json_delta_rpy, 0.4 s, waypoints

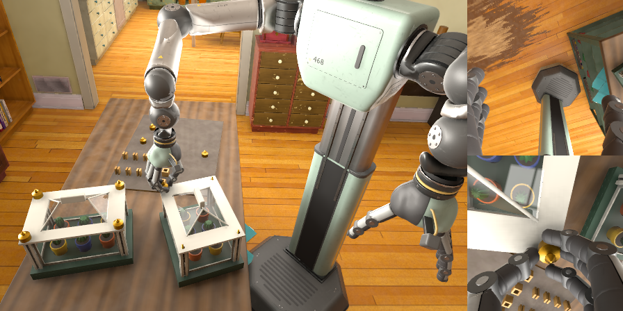R 567 -204 167, 6 0 -100, 99 -12 6, 19, tips 0 -15 144, 23 6 143, 0 22 148, -23 6 143. L 448 383 377, -1 0 -100, 40 -92 0, 126, tips 0 76 145, 23 -74 147, 0 -74 147, -23 -74 147. Base. Camera 931 440 847, -56 -56 -61, -74 67 6

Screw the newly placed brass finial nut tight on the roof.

{"right": {"position": {"x": 0.0, "y": 0.3, "z": 1.3}, "rotation": {"roll": 0.0, "pitch": -0.1, "yaw": -2.8}, "grip": 0.04, "thumb": {"thumb_x": 0.0, "thumb_y": 9.7, "thumb_z": -2.4}, "index": {"index_x": 0.0, "index_y": -0.1, "index_z": 0.0}, "middle": {"middle_x": 0.0, "middle_y": -18.3, "middle_z": -6.0}, "ring": {"ring_x": 0.0, "ring_y": -0.1, "ring_z": 0.0}}, "left": {"position": {"x": -0.1, "y": -0.3, "z": 0.2}}, "base": {"forward": 0.1, "left": -0.1, "turn_left": 0.0}}
